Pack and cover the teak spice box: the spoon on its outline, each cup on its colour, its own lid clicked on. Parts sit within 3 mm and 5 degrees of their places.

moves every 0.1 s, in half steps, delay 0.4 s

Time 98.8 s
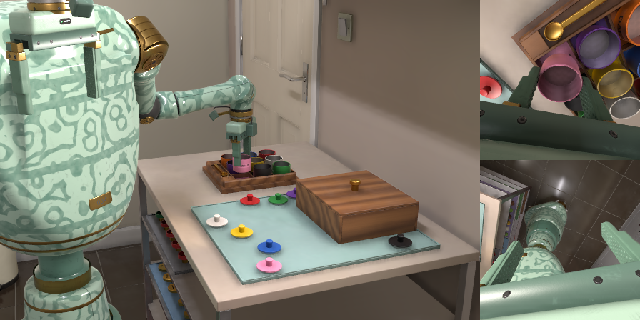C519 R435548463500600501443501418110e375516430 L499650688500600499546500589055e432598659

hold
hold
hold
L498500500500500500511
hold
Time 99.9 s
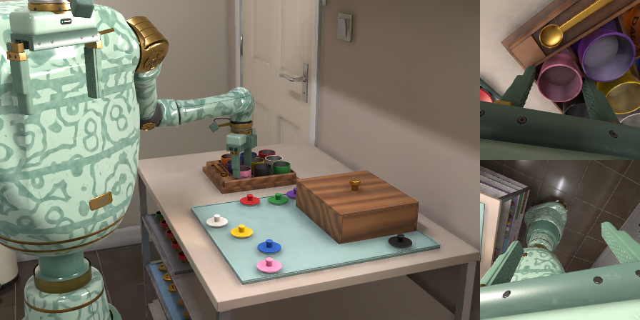C519 R435548463500600501443501418110e375516430 L499656688500600500546500589066e433600657

L507486428510522514500
L511498409507520513500e512494505
L513504400507518513500e521498503
L514504398507518513500e535494508
L514504404507518513500e544490512
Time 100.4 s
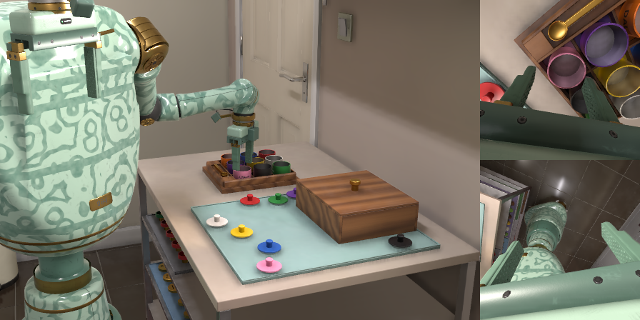C519 R435548463500600501443501418110e375516430 L499648682494600506554498584066e433597661

L512504415507516511500e550490511
L509504436504512509500e543490508
L505502462501508506500e530494503
L502500481500504502500
hold
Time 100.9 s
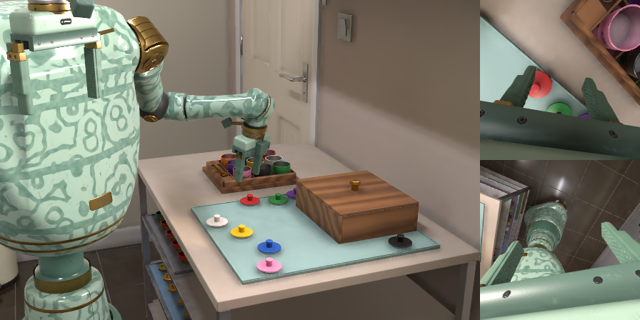C519 R435549463500600501443501418110e375516430 L503649654484597517569499573066e442595663

hold
hold
L500526500498500500464
L502550501
L502552501
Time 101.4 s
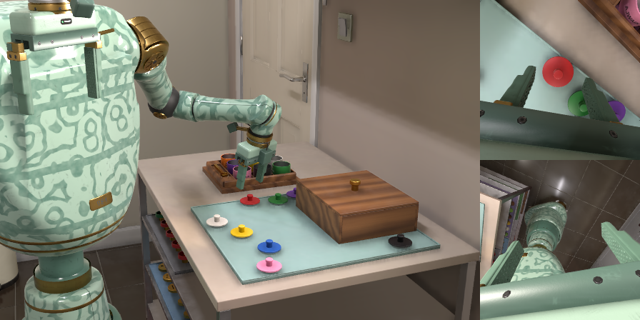C519 R435548463500600501443501418110e375516430 L504649648482597519572500570066e446594664

L500540500
L498522499
hold
L500500500
hold
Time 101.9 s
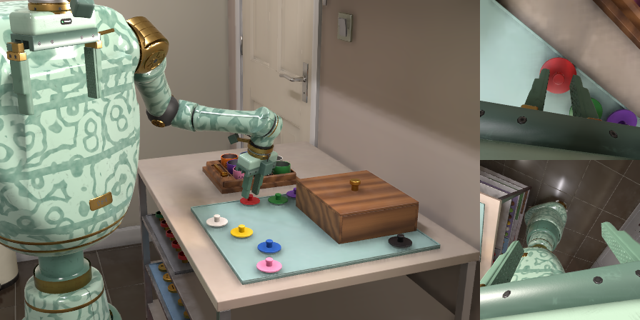C519 R435548463500600501443501418110e375516430 L504660649482597518572501570030e445600659

L500500502500500500479
hold
L500500500
hold
L500496500
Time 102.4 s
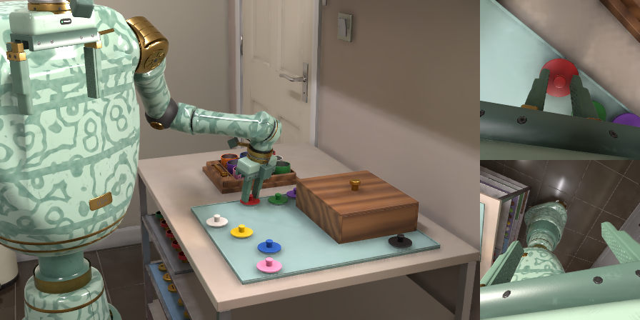C519 R435548463500600501443501418110e375516430 L504660649482597518572500570015e444600658

L500474500500504500493e502492508
L501452504500508500500e502480518
L503454520500518500500e498478519
L506468540500528500500e493484512
L512476567500532500500e490490509
L517478588502530500500e489492507
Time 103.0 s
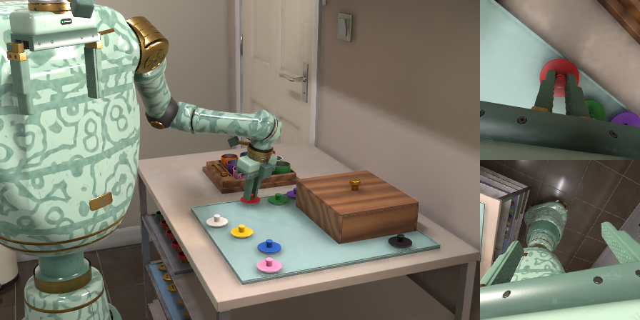C519 R435549463500600501443501418110e375516430 L504657649483597518573500568015e445598660

L517478597502526500500e493494506
L516478599502526500500
L518478599501528498500
L520478600501532498500
L518478601501534498500
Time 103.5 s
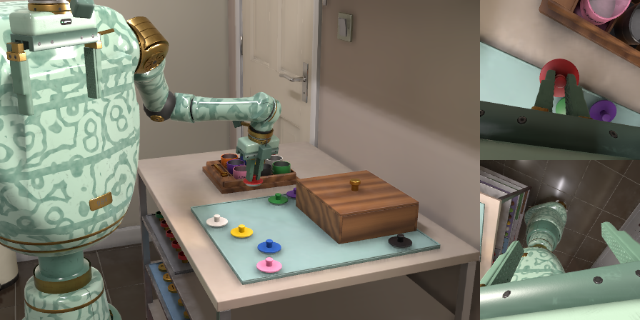C519 R435548463500600501443501418110e375516430 L507648665487597522588501548015e442595663

L518480601503534497500
L518480599504530499500
L520480598502528500500
L520484598501530498500
L519490594501530498500
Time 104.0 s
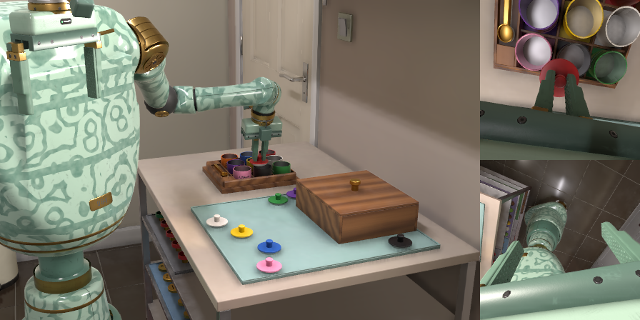C519 R435548463500600501443501418110e375516430 L513642694495597524598500518015e444592666

L514500575503530497500
L511508553504528499500
L505510530502522500500
L503508512502514500500
L500506502
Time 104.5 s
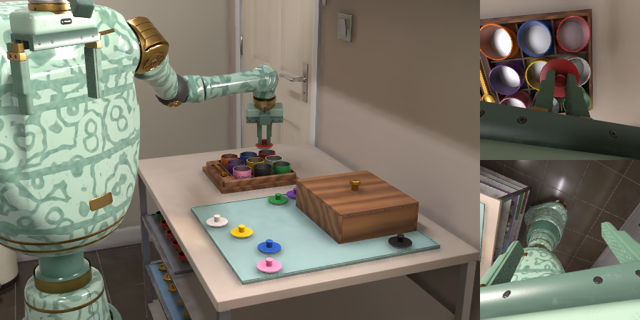C519 R435548463500600501443501418110e375516430 L517639718502597525600500491015e453585669

hold
hold
L504508524
L507518544
L507522535
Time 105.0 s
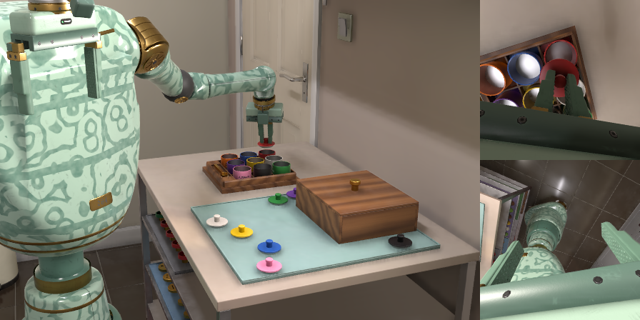C519 R435548463500600501443501418110e375516430 L518641722505597525598501480015e455584669

L502526516
L499526504
L500522502
L500524500500502498500
L500528500
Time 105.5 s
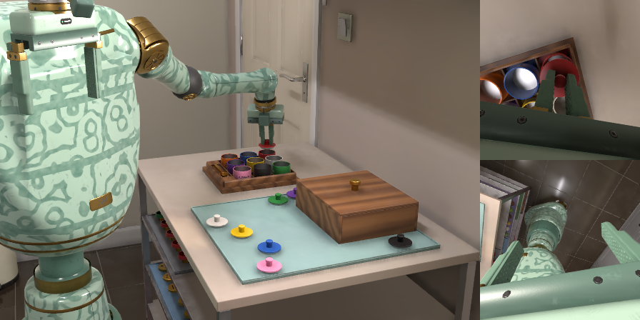C519 R435548463500600501443501418110e375516430 L519645728505597525598501480015e462582668

L498528500
L498534500
hold
L496532501
L496516501
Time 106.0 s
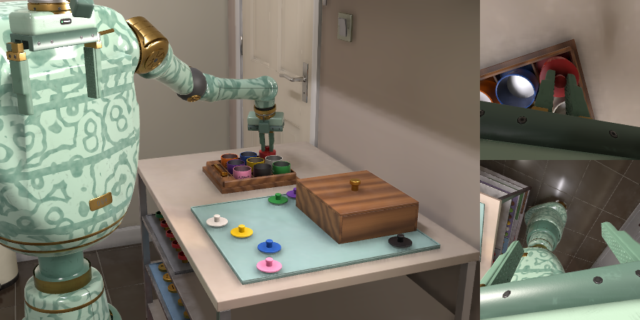C519 R434549462500600501443501418110e375516430 L519650729506596526598500479015e465583667

L494502501
L496498501
L496498499
hold
hold
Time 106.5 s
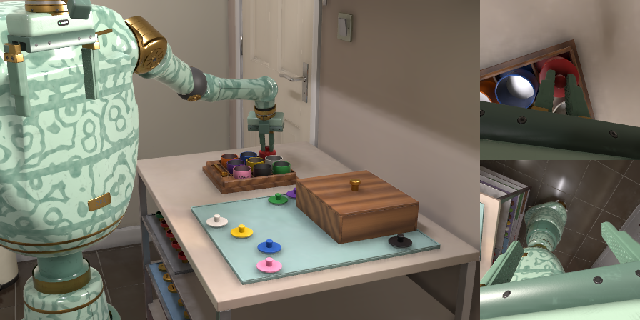C519 R435549463500600501443501418110e375516430 L519650729506596526598500479015e463583667

hold
L500498500500500500515
L500498500
hold
hold
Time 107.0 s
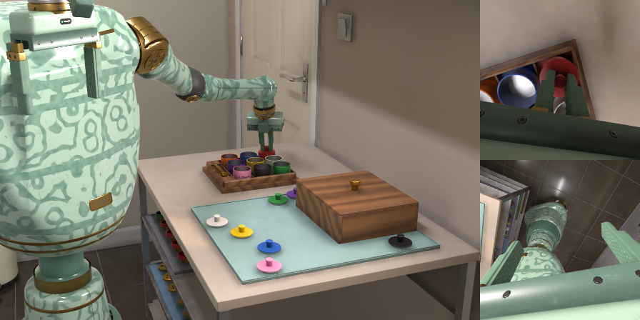C519 R435548463500600501443501418110e375516430 L519650729505597525598500479015e463583667

L500496500500498500500
L500472500500496500500
L496452493500492500500
L487460462500482500500
L474482428500474502500
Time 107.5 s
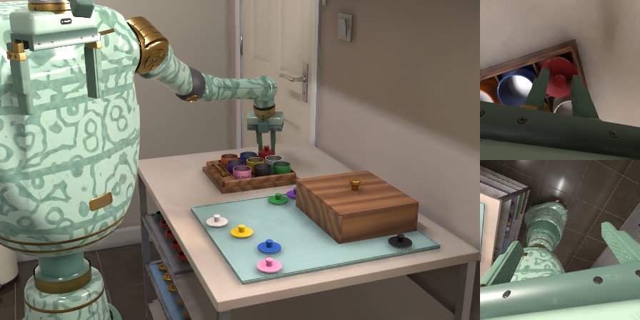C519 R435548463500600501443501418110e375516430 L519649729505597525598500480030e463583668

L467496405499476502500
L464504395498480500500e434542481
L463508392498480500500
L463510392499476502500
L463510392497474503500
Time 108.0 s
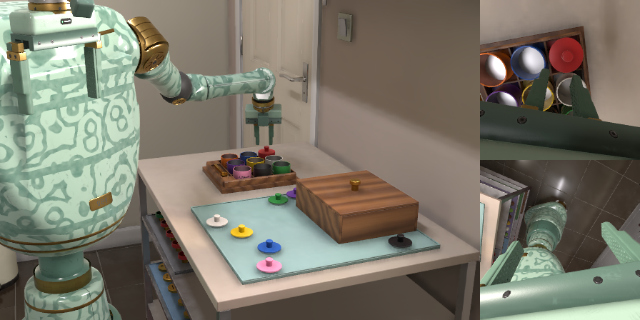C519 R435548463500600501443501418110e375516430 L515642716501596526600500496030e449587668

L465510391496474501500e465520482
L465510391496474501500e469518483
L465508391499476502500e476512487
L463508392499476502500e482506492
L465510391497474503500e487502497
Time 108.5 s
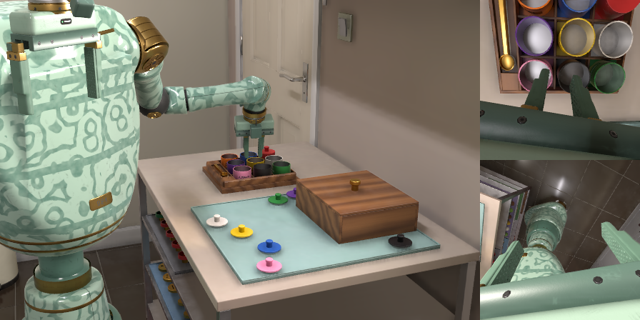C519 R435548463500600501443501418110e375516430 L504644684496597526598499520030e435595663

L465510391497474503500e496498501
L465508391499474502500e506494507
L463508390499474502500e514494509
L463508390498474500500e525494508
L465508389496474501500e537494508
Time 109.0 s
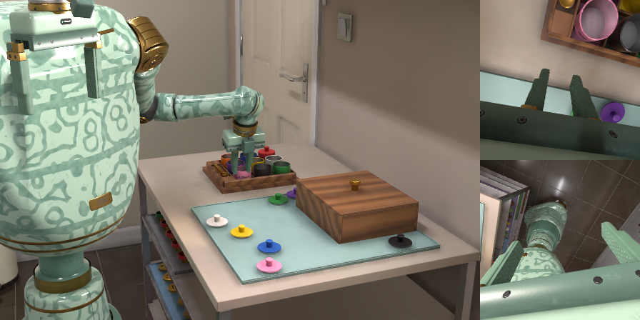C519 R435548463500600501443501418110e375516430 L495646655490597524591499541030e431596661

L467508391497474503500e551498506
L467508399499476502500e558502500
L470506411499480502500e554506495
L478504433498486500500
L488502460498490500500
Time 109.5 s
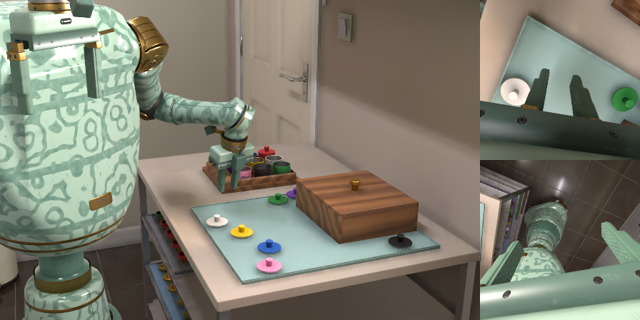C519 R435548463500600501443501418110e375516430 L487648629485597521580499560030e439595663

L494502477
L495502489499496502500
L499500494
hold
hold
